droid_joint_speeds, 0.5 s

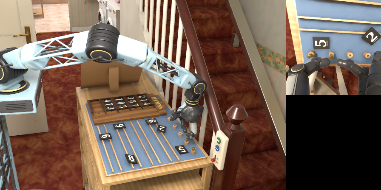R joints 35 67 42 72 -42 58 -86, 862 -167 67, -2 6 -100, -12 99 6, 17, tips 0 -21 158, 30 122 159, 0 19 160, -30 125 157. Torso joints 637. Camera 387 -1372 936, 18 87 -46, 98 -19 3

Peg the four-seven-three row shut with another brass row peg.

[-0.01, 0.00, -0.01, 0.00, -0.01, -0.02, 0.02, 0.89, 0.000, 0.000, 0.000, 0.000, 0.000, 0.000, 0.000, 0.000, 0.000, 0.000, 0.000, 0.000, 0.000]
